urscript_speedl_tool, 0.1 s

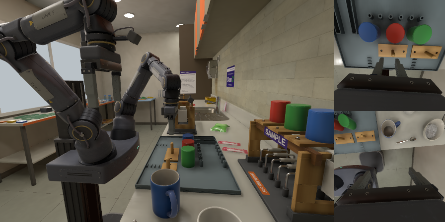R -157 38 407, 0 100 0, -13 0 -99, 110. L 17 222 701, 0 100 1, -18 0 -98, 32. Base. Camera 341, -1 18 98, 100 3 0

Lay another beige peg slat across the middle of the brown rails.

speedl(in_tool([-0.001, -0.004, -0.002, 0.00, 0.00, 0.00]), a=5) # right
rq_move(0) # right
speedl(in_tool([-0.005, 0.037, 0.058, -0.03, 0.03, -0.08]), a=5) # left
rq_move(181) # left
set_base([0.000, 0.000, 0.00])
